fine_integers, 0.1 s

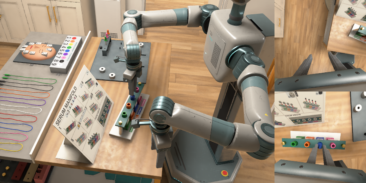R 559 30 157, 0 0 -100, -58 -82 0, 22. L 554 520 277, 0 0 -100, 0 -100 0, 71. Base. Camera 754 1086 1181, -15 -71 -69, -98 19 2
55870,2962,15683,-29919,9532,4,2175,55393,51983,27682,31397,-3,-26,7061,0,0,0

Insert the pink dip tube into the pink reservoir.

56347,-1195,19390,-29892,9666,13,2175,55380,51982,27689,31406,-1,-18,7061,6,2,1
